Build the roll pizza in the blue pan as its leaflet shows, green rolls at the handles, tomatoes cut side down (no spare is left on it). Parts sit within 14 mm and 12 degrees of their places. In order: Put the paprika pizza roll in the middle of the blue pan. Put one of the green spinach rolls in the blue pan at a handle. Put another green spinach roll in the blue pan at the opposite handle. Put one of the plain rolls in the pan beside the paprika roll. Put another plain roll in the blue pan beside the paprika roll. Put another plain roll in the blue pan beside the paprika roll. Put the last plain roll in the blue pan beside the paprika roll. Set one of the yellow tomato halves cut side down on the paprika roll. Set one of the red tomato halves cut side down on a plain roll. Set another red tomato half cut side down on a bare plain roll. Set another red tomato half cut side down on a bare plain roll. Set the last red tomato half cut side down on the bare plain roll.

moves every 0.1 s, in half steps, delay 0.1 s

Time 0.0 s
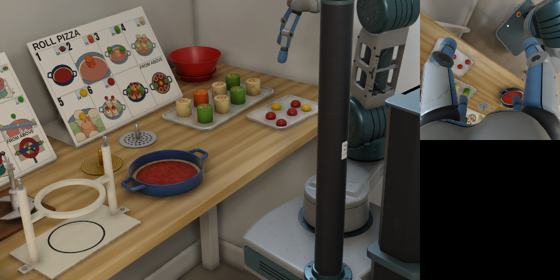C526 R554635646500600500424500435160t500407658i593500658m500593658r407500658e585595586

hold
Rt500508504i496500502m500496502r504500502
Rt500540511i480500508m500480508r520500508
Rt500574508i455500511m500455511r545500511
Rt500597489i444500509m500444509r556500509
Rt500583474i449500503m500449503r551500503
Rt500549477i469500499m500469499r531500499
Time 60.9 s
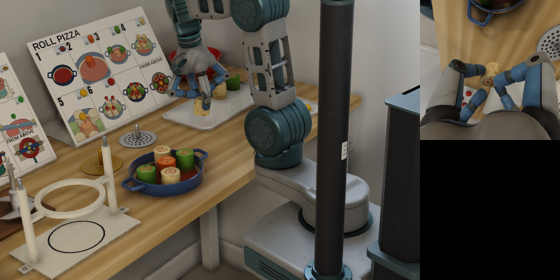C526 R487672655514599504467500594030t500475656i521500625m500524657r479500625e522595600

R465498401494536493500
R454500405497536492500
R440502416500534491500
R427504426500534491500
R418506435500534491500
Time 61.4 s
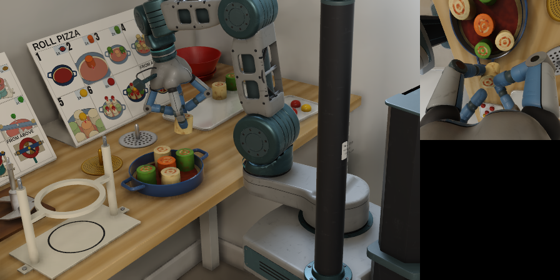C526 R474672630521598497500503600030t500475656i521500625m500524657r479500625e515595589

R415508442500534491500
R422508454500530491500
R431508468502524492500
R449508481501518494500
R468508487500512496500
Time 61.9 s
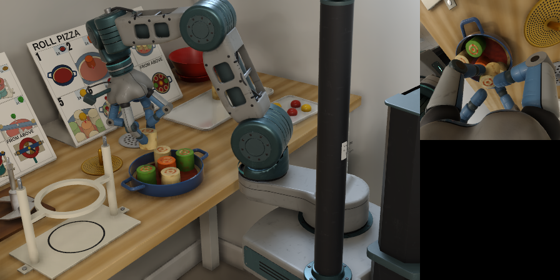C526 R453675617528596492527500596030t500475656i521500625m500524657r479500625e495600589

R486502493
hold
hold
R499498502
Re496498489
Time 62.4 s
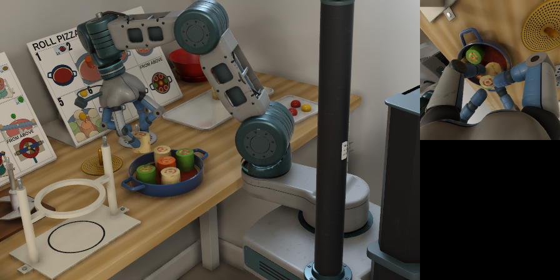C526 R450676616529595490531500595030t500475656i521500625m500524657r479500625e491603592

Re496498489
hold
hold
hold
hold
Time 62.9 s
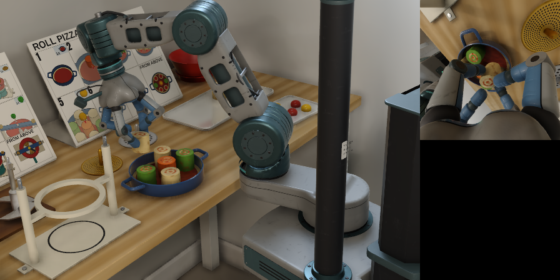C526 R450676616529595490531500595030t500475656i521500625m500524657r479500625e491602591

hold
R497512501
R496528503e485500466
R496544498503500499500e486504465
R503554499
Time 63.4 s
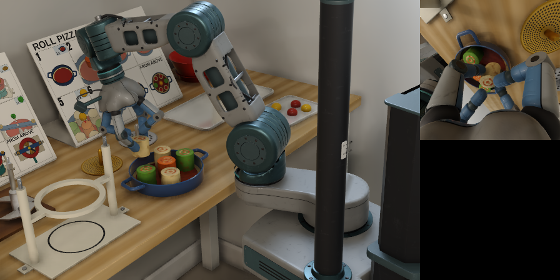C526 R450680617529595490531500595030t500475656i521500625m500524657r479500625e489602587

R502552501
R500540500499500502500
R500526500
R502516501
R500506500
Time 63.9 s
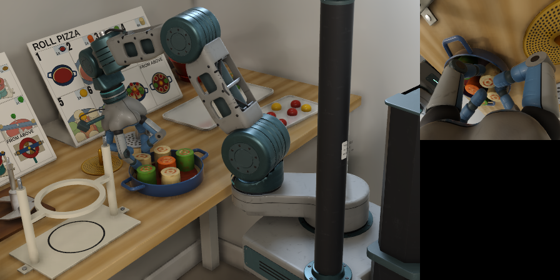C526 R450691617529595491531500595030t500475656i521500625m500524657r479500625e486604584

hold
hold
hold
Rt500489500m500509500
Rt500483500m500508499
Rt500484499m500508499
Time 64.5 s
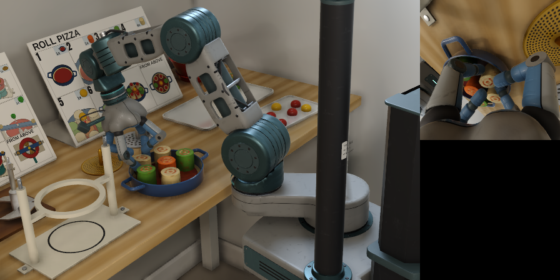C526 R450691617529595491531500595036t500470656i521500625m500526657r479500625e486604584

R500500500t500492500m500510500
Rt500502501
Rt500505502m500505501
hold
hold
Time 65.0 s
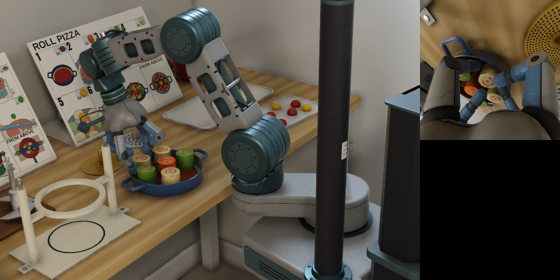C526 R450691617529595491531500595056t500462657i521500625m500537657r479500625e486604584

hold
R500486500
R502472501
R507456508499494502500
R514448518498484504500
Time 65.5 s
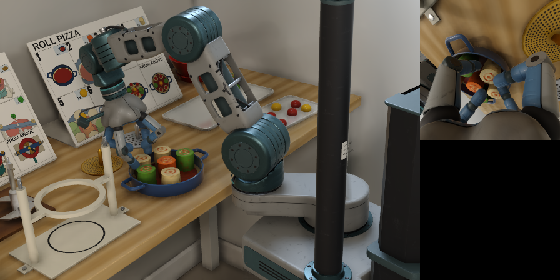C526 R450687617529595491530500595055t500463658i521500625m500537657r479500625e487604584

R529454542498476508500
R545468563496470509500
R553482576497466507500
R554492578498466508500
R552498578499466506500
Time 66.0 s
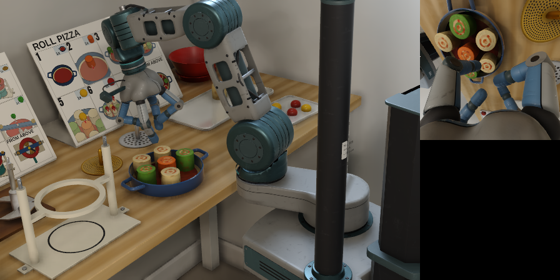C526 R460678632523597496504504600055t500463658i521500625m500537657r479500625e497599590

R551500579499466506500
R550502581499464506500
R550504581502464505500
R545502583503466504500
R539500585503466504500
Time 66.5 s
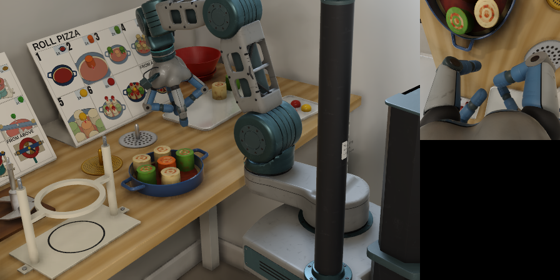C526 R474678653518598502471503596055t500463658i521500625m500537657r479500625e507598600

R531496590503464504500
R525490592505464504500
R519490591505466503500
R519492591506466501500
R521496592506464501500
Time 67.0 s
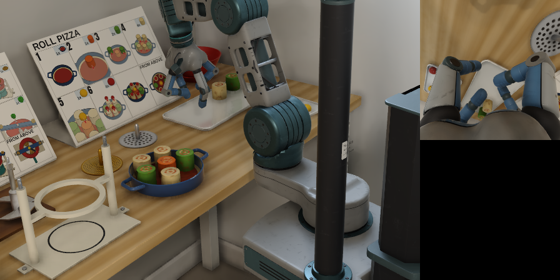C526 R482677678513599510442500581055t500463658i521500625m500537657r479500625e511600612

R523496593507464499500
R525496592507466499500
R526498590506466496500
R529500589508466497500
R526502590508464497500
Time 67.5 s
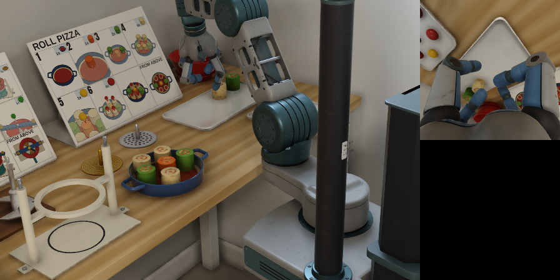C526 R489676703510598518418498557055t500463658i521500625m500537657r479500625e513606627

R529500589509466495500
R527502588510466494500
R525502578510470494500
R520502565507476494500
R515504547506482496500
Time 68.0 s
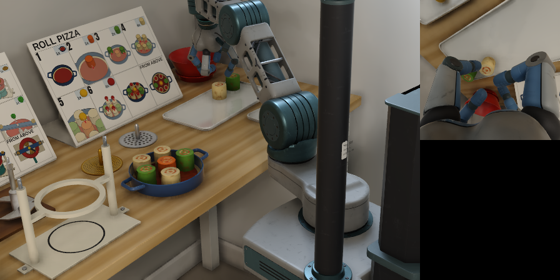C526 R497677726507596527405499530055t500463658i521500625m500537657r479500625e515616641

R510506531505488498500
R506500516
hold
R497500501501500498500
hold
